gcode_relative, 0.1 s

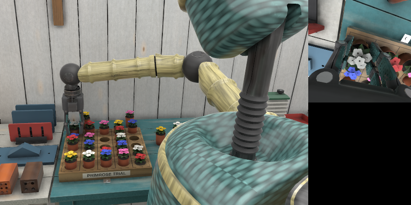R 863 -22 914, 0 -1 -100, -43 -90 0, 38. Base. Camera -198 382 1475, 74 -56 -37, -59 -81 5

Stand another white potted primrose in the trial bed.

G91 G1 X0.0 Y0.0 Z0.0 A0.2 B-0.1 C0.0 S35.3
